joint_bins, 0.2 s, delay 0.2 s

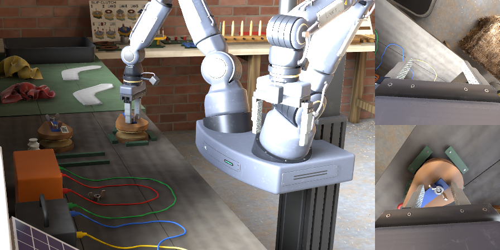R joints 45 18 -12 117 -15 30 4, 244 -488 80, 0 0 -100, 75 66 0, 58. L joints 7 -14 -18 114 -24 72 4, 259 400 287, 0 0 -100, -39 92 0, 110. Torso joints 525. Base. Camera 1042 1470 695, -44 -85 -29, -89 45 3

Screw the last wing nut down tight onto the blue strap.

122 116 128 131 126 136 133 103 128 128 128 128 128 128 128 255 128 128 128 128
